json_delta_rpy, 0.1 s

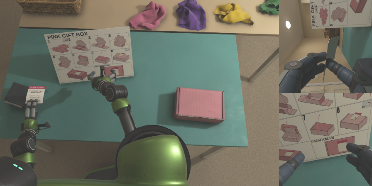R 610 -118 171, 73 -9 -67, -19 -98 -7, 75, tips 0 -47 145, 12 45 147, -12 45 146. L 517 219 200, 99 -15 -5, -3 13 -99, 0, tips 0 7 145, 12 -4 147, -12 -6 146. Base. Camera 40 -183 1309, 35 -8 -93, -22 -98 0

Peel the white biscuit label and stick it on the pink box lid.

{"base": {"forward": -3.4, "left": -10.8, "turn_left": -0.4}}
